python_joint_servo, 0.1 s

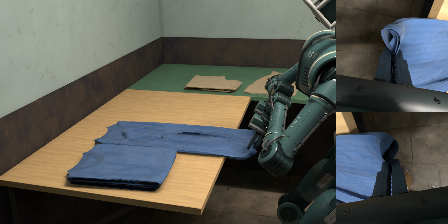R joints 43 33 -83 141 19 -108 2, 305 -88 828, 48 1 -88, -88 3 -48, 4. L joints 38 28 -77 136 17 -112 -8, 315 74 825, 47 2 -88, 88 -4 47, 6. Torso joints 362. Base. Camera 243 1576 1489, 24 -91 -33, -97 -25 -3
right.servo_j([0.747, 0.574, -1.446, 2.453, 0.332, -1.881, 0.028])
right.gripper.move(0.004)
left.servo_j([0.660, 0.484, -1.345, 2.379, 0.291, -1.947, -0.139])
left.gripper.move(0.006)
torso.move(0.362)
base.move(0.000, 0.000, 0.000)

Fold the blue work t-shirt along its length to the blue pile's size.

right.servo_j([0.742, 0.560, -1.380, 2.445, 0.474, -1.911, 0.018])
right.gripper.move(0.002)
left.servo_j([0.650, 0.467, -1.283, 2.376, 0.409, -1.985, -0.147])
left.gripper.move(0.007)
